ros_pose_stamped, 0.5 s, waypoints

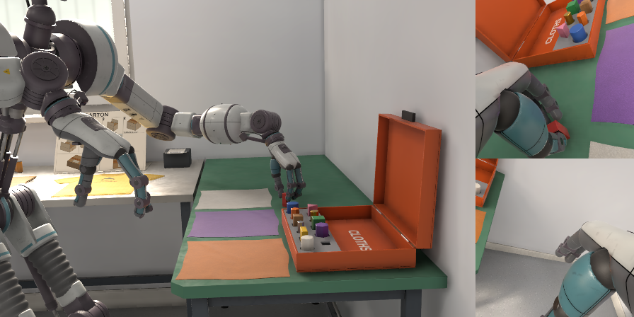R 538 -297 223, 0 0 -100, 100 1 0, 119, tips 21 -14 152, 30 130 154, 6 130 155. L 593 501 44, 0 0 -100, -88 47 0, 21, tips 21 -37 154, 30 -79 155, 5 -79 155. Camera 1138 -1027 461, -41 89 -18, 91 42 -4
right_pose: {position: {x: 0.5381, y: -0.2969, z: 0.2229}, orientation: {x: -0.704, y: -0.710, z: 0.001, w: 0.001}}
right_gripper: {position: 0.1190}
right_thumb: {thumb_x: 0.0213, thumb_y: -0.0136, thumb_z: 0.1519}
right_index: {index_x: 0.0299, index_y: 0.1296, index_z: 0.1536}
right_middle: {middle_x: 0.0058, middle_y: 0.1303, middle_z: 0.1545}
left_pose: {position: {x: 0.5935, y: 0.5008, z: 0.0443}, orientation: {x: 0.515, y: -0.857, z: 0.001, w: 0.001}}
left_gripper: {position: 0.0214}
left_thumb: {thumb_x: 0.0213, thumb_y: -0.0369, thumb_z: 0.1535}
left_index: {index_x: 0.0301, index_y: -0.0788, index_z: 0.1548}
left_middle: {middle_x: 0.0054, middle_y: -0.0786, middle_z: 0.1550}

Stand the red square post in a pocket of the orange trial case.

right_pose: {position: {x: 0.5381, y: -0.2967, z: 0.2229}, orientation: {x: -0.704, y: -0.710, z: 0.001, w: 0.001}}
right_thumb: {thumb_x: 0.0212, thumb_y: -0.0135, thumb_z: 0.1519}
right_index: {index_x: 0.0300, index_y: 0.1295, index_z: 0.1536}
left_gripper: {position: 0.0000}
left_thumb: {thumb_x: 0.0213, thumb_y: -0.0442, thumb_z: 0.1530}
left_index: {index_x: 0.0302, index_y: -0.0714, index_z: 0.1543}
left_middle: {middle_x: 0.0063, middle_y: -0.0716, middle_z: 0.1544}
